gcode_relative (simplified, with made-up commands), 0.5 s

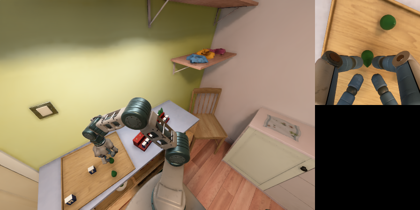R 466 143 896, 0 0 -100, 46 89 -1, 29, tips 0 -24 157, 24 0 157, 0 24 158, -24 0 157. Base. Camera 7 108 1582, 61 -50 -62, -64 -77 0

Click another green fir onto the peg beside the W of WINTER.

G91 G1 X0.1 Y0.1 Z-8.0 A0.0 B0.0 C0.0 S28.8
